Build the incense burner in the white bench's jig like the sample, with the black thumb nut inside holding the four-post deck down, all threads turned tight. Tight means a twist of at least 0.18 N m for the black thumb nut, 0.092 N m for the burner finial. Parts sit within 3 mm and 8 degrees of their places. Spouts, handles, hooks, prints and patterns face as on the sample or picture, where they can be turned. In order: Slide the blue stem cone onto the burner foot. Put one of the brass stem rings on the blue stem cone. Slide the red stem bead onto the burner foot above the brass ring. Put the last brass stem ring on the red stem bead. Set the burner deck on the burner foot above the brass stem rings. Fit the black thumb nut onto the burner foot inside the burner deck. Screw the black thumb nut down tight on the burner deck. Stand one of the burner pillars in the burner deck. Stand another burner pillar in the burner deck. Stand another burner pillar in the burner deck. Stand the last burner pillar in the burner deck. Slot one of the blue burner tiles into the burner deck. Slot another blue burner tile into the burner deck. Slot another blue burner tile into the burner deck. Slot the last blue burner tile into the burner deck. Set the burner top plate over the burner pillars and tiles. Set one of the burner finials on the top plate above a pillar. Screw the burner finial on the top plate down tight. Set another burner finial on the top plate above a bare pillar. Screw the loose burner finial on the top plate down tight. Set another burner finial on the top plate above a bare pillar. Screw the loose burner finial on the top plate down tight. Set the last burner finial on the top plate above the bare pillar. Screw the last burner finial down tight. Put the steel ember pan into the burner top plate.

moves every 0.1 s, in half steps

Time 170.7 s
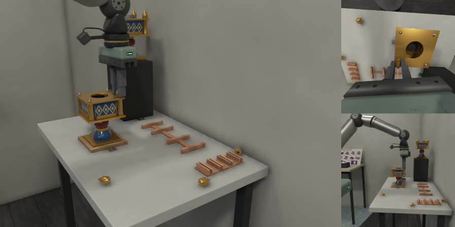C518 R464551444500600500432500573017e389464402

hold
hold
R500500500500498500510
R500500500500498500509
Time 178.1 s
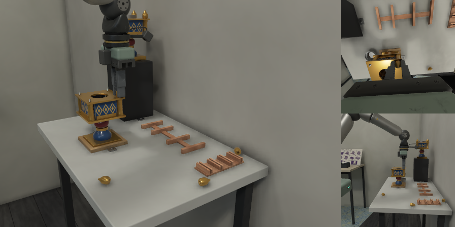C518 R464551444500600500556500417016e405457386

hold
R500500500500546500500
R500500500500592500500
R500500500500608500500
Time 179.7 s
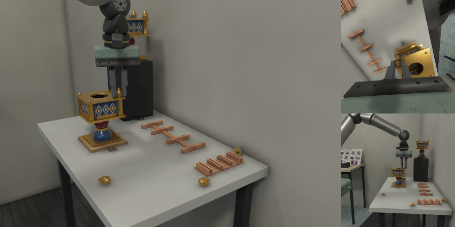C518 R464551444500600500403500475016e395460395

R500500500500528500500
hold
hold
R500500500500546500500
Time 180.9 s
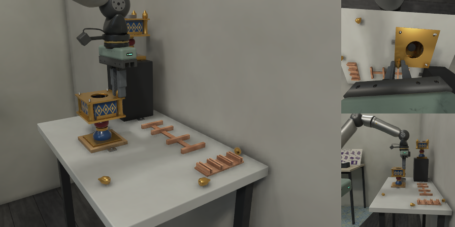C518 R464551444500600501432500573016e389464401

hold
R500500500500502500510
R500500500500502500509
hold
hold
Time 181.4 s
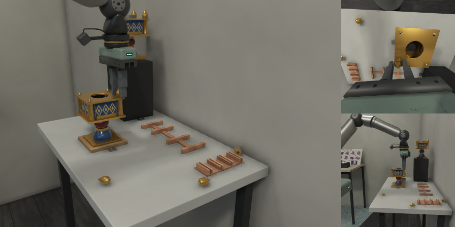C518 R464551444500600501432500574025e389464402

hold
hold
R500480500500500500505
R498460499500498500500
R499456492497486500500
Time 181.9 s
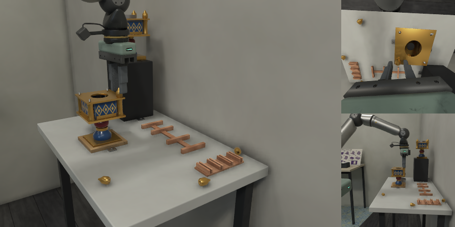C518 R464547444500600501432500573030e389462400

R500466484494476498500
R500482474494468498500
R498498465493464499500
R501510462493464499500
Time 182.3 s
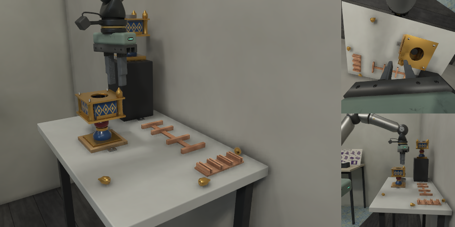C518 R464543438502600496417503556030e388459396

R498516462493464499500
R498518462494462498500
R501520464494462498500
R501520464493464499500
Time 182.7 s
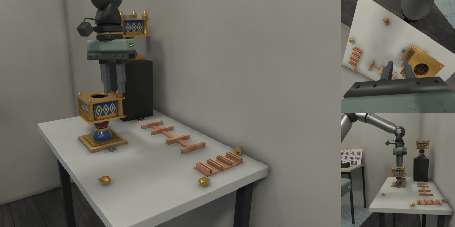C518 R464547430505600492405507530030e388456391

R501522464493464499500
R499522463494464498500
R500522466494464498500
R498524467494464498500
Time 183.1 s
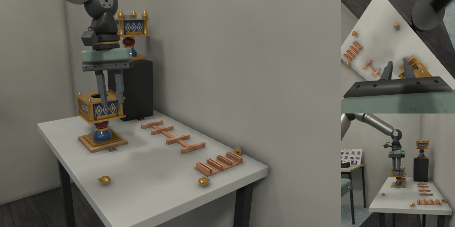C518 R464551422508599489400509503030e388454387

R501526467493464499500
R501524467493464499500
R500524469494464498500
R498524467494462498500
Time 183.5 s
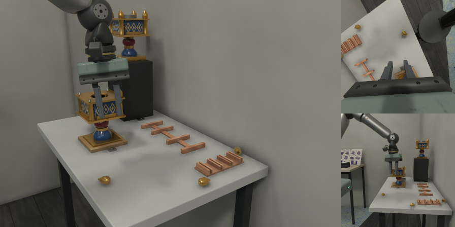C518 R464557415513598487404509475030e389452384

R501524467494462498500
R501524467494464498500
R500524469493464499500
R500524469491464498500
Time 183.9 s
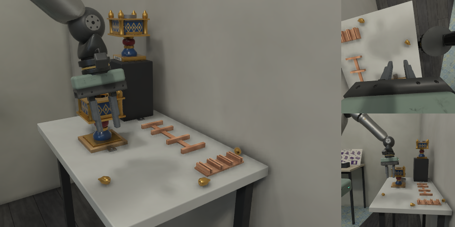C518 R464562408518598487415508448030e390451381

R500526469494464498500
R500526469494464498500
R500524469494464498500
R500526472493464499500
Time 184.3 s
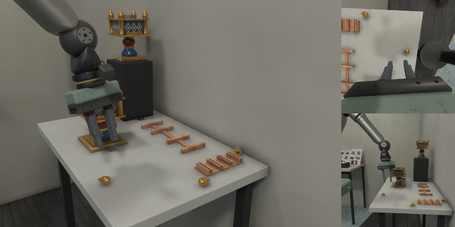C518 R464568401523597488433507426030e391450378

R501526470493464499500
R501528470494462498500
R499526473494464498500
R499526473494466498500
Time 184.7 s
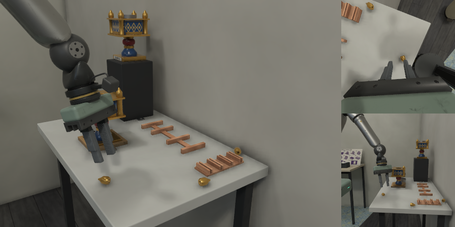C518 R464574395527596490456503410030e393450377

R501528477494466498500
R500524484496476499500
R499520492497486500500
R500512497497492500500
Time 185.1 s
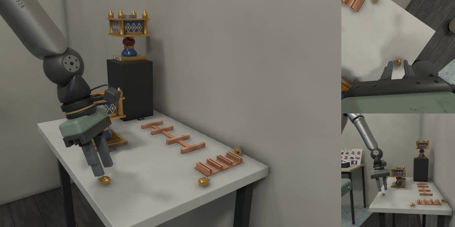C518 R464579391530595493474500403030e396450377

hold
hold
hold
R500512500500502500500
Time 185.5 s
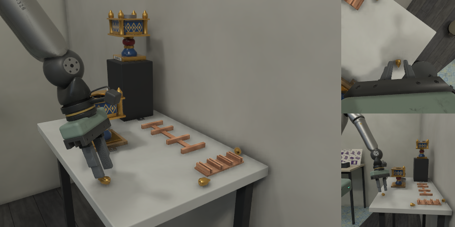C518 R464580391530595492476500403030e397451378

R500526500
R500528500
R500522500
R500512500501502498500
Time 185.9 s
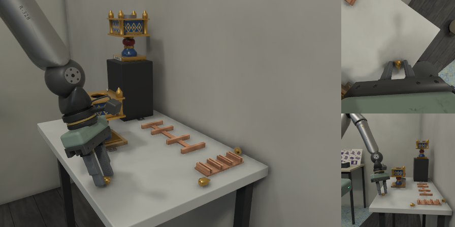C518 R464585391530595492475500403030e399453382

hold
hold
hold
R500500500500500500470
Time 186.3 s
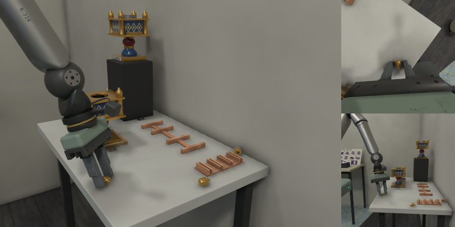C518 R464586391530595492474500403030e399454382

hold
hold
hold
R500498500500500503500
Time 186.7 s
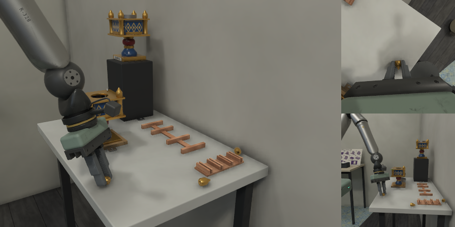C518 R464586391530595492474500403017e399454382

R499488502501500506500
R496476505502498510500
R493470515505498519500
R489468522506500528500
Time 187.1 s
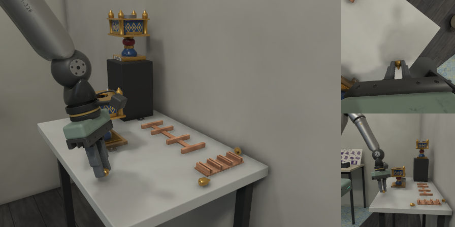C518 R463580393519598494475499403017e401451375

R487466528507500532500
R485464531508498535500
R485466531509498536500
R483466533509498536500
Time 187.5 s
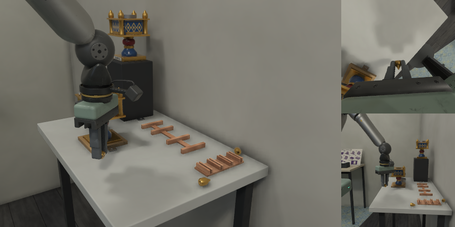C518 R459573400494600500476499403017e406450370

R483466533509498536500
R485466534509498536500
R485466534506498536500
R485464534506498536500
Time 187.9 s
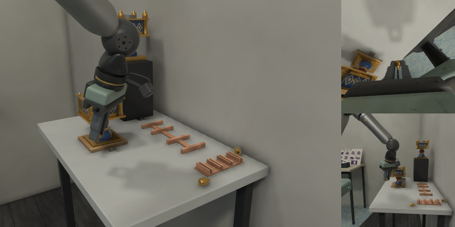C518 R456565408467594505478498403017e412453370

R485464534508498535500
R485464534509498536500
R483464533509498536500
R486464533508498535500
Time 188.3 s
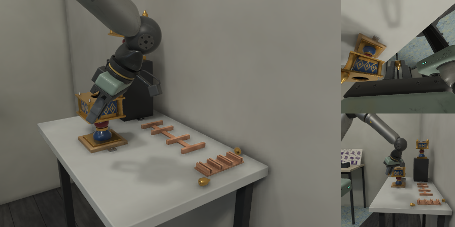C518 R452557415443582510480499402017e419457373

R486464533508500535500
R485466537506500536500
R485466537506498536500
R486466535509498536500
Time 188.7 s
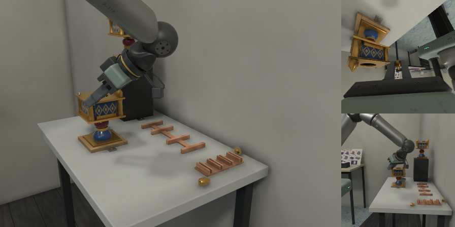C518 R449549423423563513482498402017e427463376

R487468538509500536500
R487472538508500535500
R488486537508498535500e531540525
R490500531507498532500e531544525
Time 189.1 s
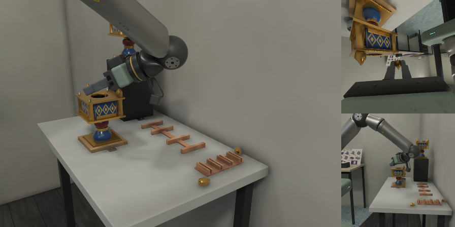C518 R447544431410540516483500401017e434471380

R493512521505500522500
R496516507503500513500
R499512502
R500506500502500501500
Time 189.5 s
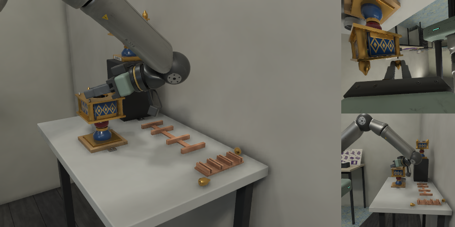C518 R446547433407532516483500401017e439477382

hold
hold
R500510500
R500516500
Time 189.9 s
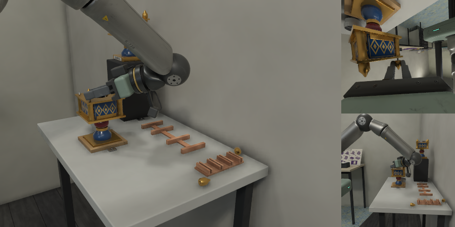C518 R446548433407532516483501401017e439477382

R499512502
hold
R499502502
hold
R500500500
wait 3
R500500500500500500510
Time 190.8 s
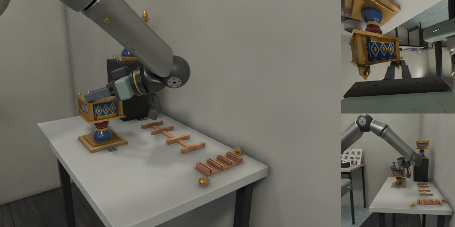C518 R446549433406531516483500401017e439478383

R500500500500500500508
hold
hold
hold
R500502500497500487500
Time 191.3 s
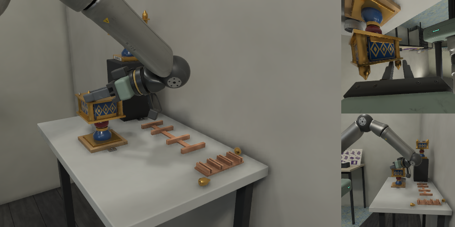C518 R446549432406531516483500401025e439478383

R499504502494500472500
R497502500495500465500
R500502500494500464500
R503502500494500464500
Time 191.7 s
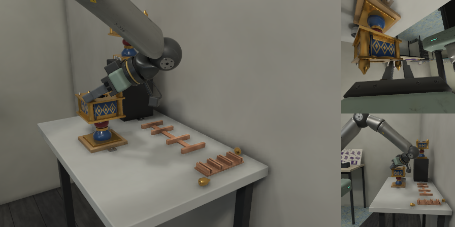C518 R446550433416553515483500401025e431470382

R500502500494500464500
R500500500494500464500
R500500500494500464500
R501502498494500464500
